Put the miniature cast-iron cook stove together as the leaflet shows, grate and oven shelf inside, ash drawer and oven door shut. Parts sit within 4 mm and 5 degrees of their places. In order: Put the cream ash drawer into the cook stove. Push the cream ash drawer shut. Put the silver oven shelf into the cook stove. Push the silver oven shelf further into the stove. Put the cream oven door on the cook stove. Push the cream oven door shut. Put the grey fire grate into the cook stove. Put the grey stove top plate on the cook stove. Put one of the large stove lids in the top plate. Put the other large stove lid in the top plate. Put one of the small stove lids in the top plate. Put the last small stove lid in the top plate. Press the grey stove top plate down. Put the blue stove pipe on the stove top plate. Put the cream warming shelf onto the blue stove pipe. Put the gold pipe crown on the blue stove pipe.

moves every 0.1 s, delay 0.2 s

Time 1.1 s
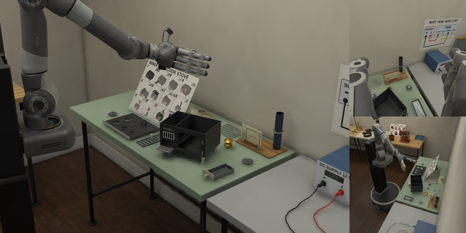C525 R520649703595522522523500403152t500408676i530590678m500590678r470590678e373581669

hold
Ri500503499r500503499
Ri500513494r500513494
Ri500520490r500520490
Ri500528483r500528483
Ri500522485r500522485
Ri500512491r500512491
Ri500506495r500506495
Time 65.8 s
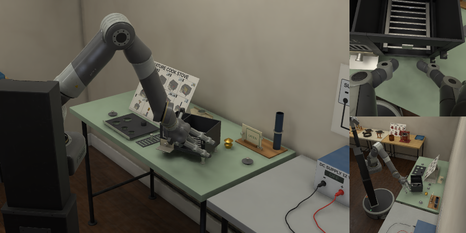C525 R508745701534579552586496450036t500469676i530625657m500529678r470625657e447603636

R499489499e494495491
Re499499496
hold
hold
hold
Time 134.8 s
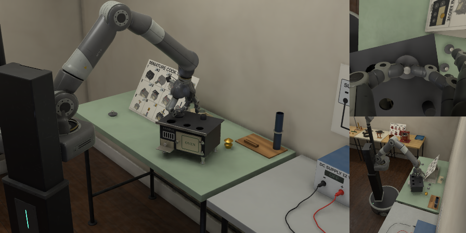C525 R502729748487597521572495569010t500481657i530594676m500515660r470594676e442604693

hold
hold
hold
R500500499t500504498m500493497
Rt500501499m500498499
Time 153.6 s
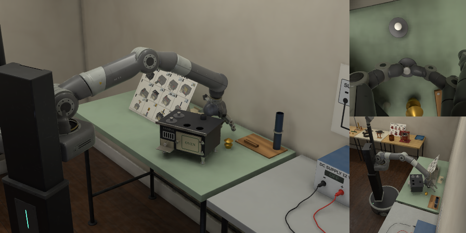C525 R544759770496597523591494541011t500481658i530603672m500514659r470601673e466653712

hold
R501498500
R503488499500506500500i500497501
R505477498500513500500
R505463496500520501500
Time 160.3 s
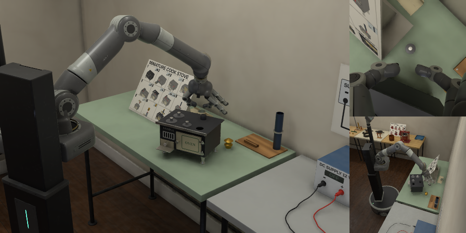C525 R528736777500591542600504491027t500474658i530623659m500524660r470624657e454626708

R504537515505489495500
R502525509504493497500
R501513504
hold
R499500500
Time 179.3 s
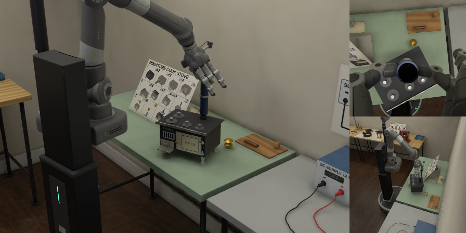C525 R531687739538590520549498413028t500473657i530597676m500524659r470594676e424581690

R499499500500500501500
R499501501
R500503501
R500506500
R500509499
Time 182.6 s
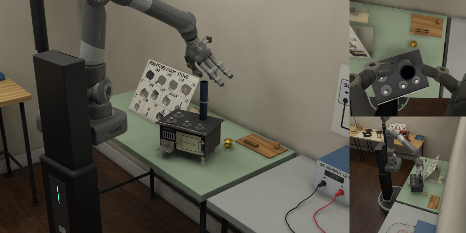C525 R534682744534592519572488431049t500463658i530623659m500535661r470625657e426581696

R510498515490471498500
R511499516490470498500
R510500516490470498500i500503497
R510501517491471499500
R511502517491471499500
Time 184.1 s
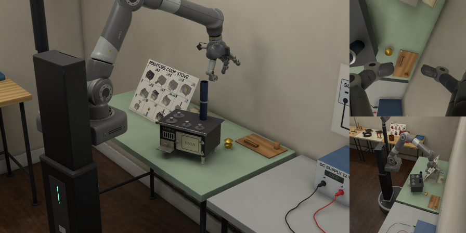C525 R552695773513599510543485589049t500463658i530622659m500535661r470625657e455597731

R513536519496470500500
R513540519496469500500
R513544520496469500500
R512548520497470501500
R512550520497470501500
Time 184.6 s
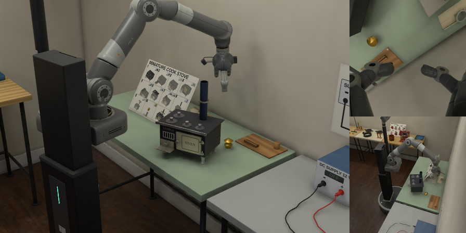C525 R558713782507600507492494599049t500463658i530622659m500535661r470625657e472612739

R511548518498473500500
R507542517499478500500
R500532520499486500500e509526514
R491522527500493500500e499519518
R483515533e493512518
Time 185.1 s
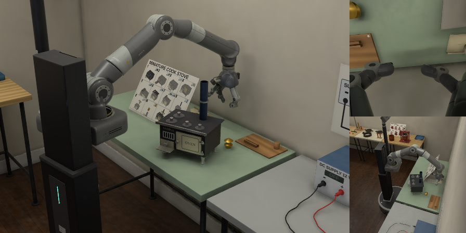C525 R563739794501600503444498583049t500463658i530622659m500535661r470625657e484631746

R480513535500500499500e491511518
R481513536
R480515536
R480514535
R480512533
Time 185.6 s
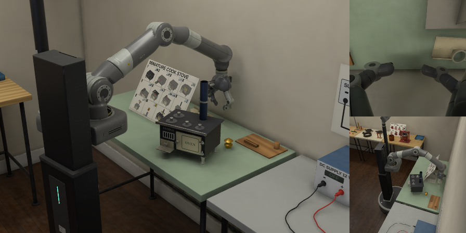C525 R553748813501600503442498582049t500463658i530622659m500535661r470625657e480640756

R481511530
R482510528
R483509525
R484508524
R484508522
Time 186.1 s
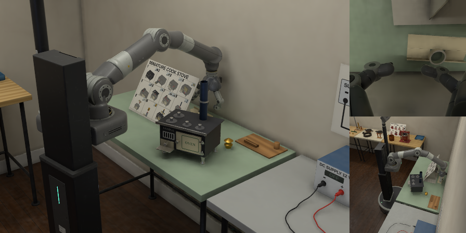C525 R544753828502600503442499582049t500463658i530622659m500535661r470625657e476648764

R484507522
R484507521
R486506519
R490505513
R496502506
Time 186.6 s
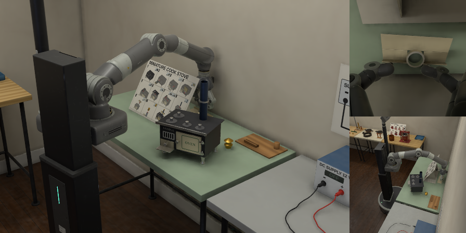C525 R535757840502600503443499582049t500463658i530622659m500535661r470625657e472655769

hold
hold
hold
hold
R501508500
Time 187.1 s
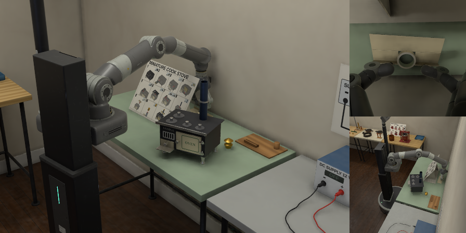C525 R534758843502600503442498582049t500463658i530622659m500535661r470625657e472656770

R501516500
R501520500
R501518500
R501516500
R500513500
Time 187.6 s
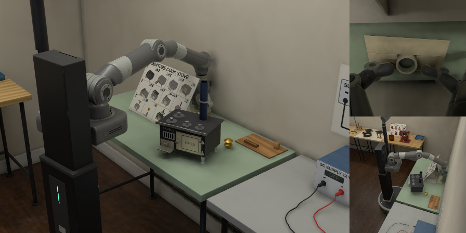C525 R534766843501600503442498582049t500463658i530622659m500535661r470625657e473662771

R500508500
hold
hold
Rt500504500i500502498m500495500
Rt500505500
hold
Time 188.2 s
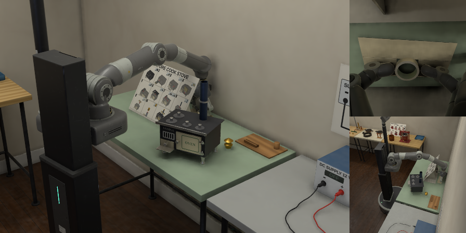C525 R534769843502600503442498582049t500463658i530622659m500535661r470625657e473664771

Rt500498500m500494499
R499500500t500505499m500494498r500499501
Rt500512496i500499500m500484493r500494505
Rt500519492i500496503m500475487r500493506
Rt500519491i500493505m500473485r500492506
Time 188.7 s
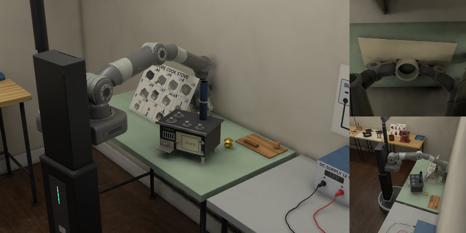C525 R534770843502600503442498582039t500467658i530620661m500529660r470623658e473664771

Rt500519492i500494504m500472486r500492506
R500496500i500495503r500492506
R501493499i500497502r500492505
R501487500500500499500i500499501r500492505
R500481500i500501499r500492505
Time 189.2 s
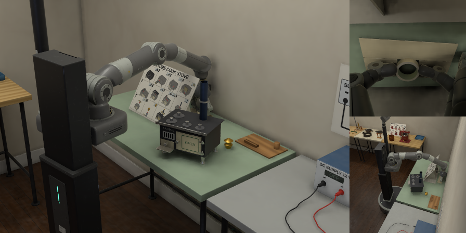C525 R534769843501600504442498582038t500469658i530608670m500530660r470612667e473663770

R499478500r500492505
R500481500r500492505
R500489500i500497502r500493504
Ri500494503
R500499500
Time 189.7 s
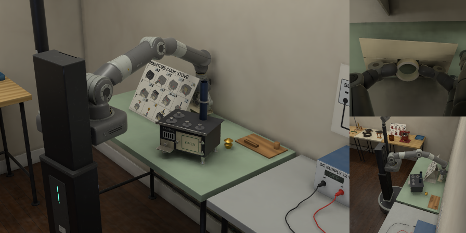C525 R534760843502600504442498582038t500469658i530607670m500530660r470600674e472657770

hold
R502498498i500496502r500499500
R507496490i500495502
R514493481
R520490473i500496501r500498500
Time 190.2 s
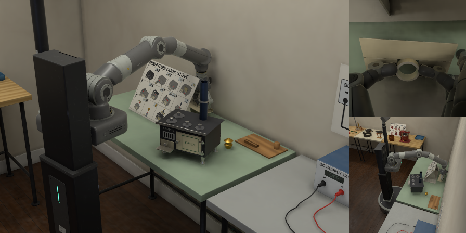C525 R535759842502600503442498582038t500469658i530600674m500530660r470596676e473655769

R523488469
R525486466e509482486
R525483465
R524478465
R524473463
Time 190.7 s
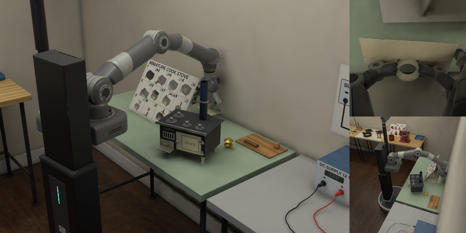C525 R546754826502600504442498582038t500469658i530596675m500530660r470594676e478645761

R523465462
R521459463
R519454465
R517452466500498500500
R513448469500496499500
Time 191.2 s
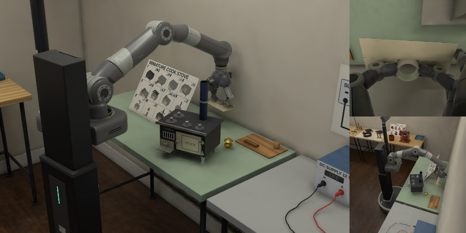C525 R559736806502600504442498582038t500469658i530596675m500530660r470594676e481631749

R508445471501495499500
R502445471501494498500
R496447469501493498500
R488449467501493498500
R482452464501493498500e470461472
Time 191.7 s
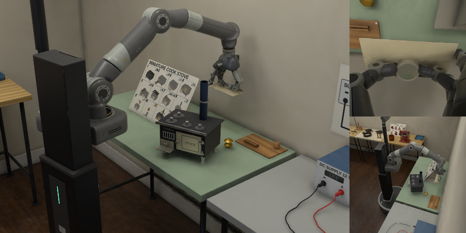C525 R563707789505600507435498576038t500469658i530596675m500530660r470594676e475612735

R475456463502492498500e465462470
R471461461502492498500
R468467458502492499500
R465472456502492499500
R464478455502492499500
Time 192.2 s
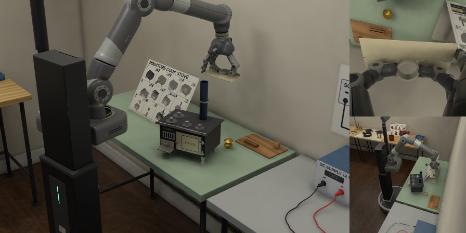C525 R551684769509599512424499565038t500469658i530596675m500530660r470594676e456592717

R464484454502492499500
R469492456502492499500
R476498460502493499500
R484504471501495500500
R490510482500497500500
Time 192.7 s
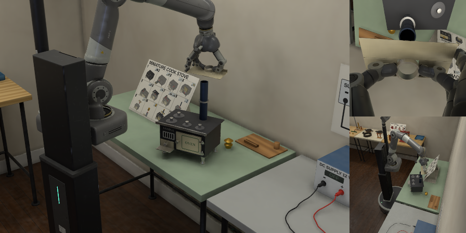C525 R533676745511598519415499553038t500469658i530596675m500530660r470594676e434582699

R496515491
R499516497
R500511500
hold
hold
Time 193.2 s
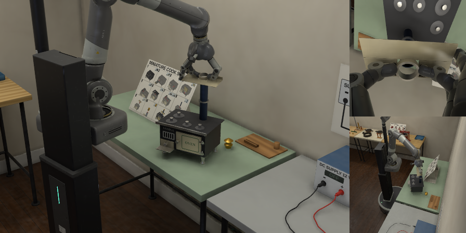C525 R529683737511597520413499550038t500469658i530596675m500530660r470594676e432582698

hold
R500502499
R500505499
R499505499
R499503500
